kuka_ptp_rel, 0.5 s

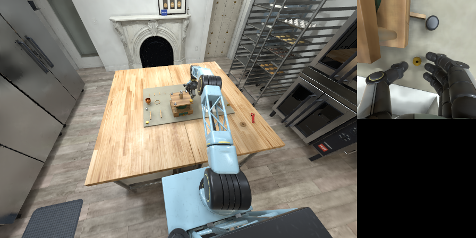R joints 13 73 7 40 -3 67 -15, 971 -167 969, 0 6 -100, 100 8 0, 40, tips 0 -33 176, 30 31 178, 0 31 178, -30 30 178. Torso joints 645. Base. Camera 14 186 1792, 62 -14 -77, -22 -98 0

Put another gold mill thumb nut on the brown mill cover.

PTP_REL {A1 -0.09, A2 2.36, A3 -0.09, A4 -1.16, A5 0.00, A6 -1.20, A7 -0.12}
GRIP(40.5)
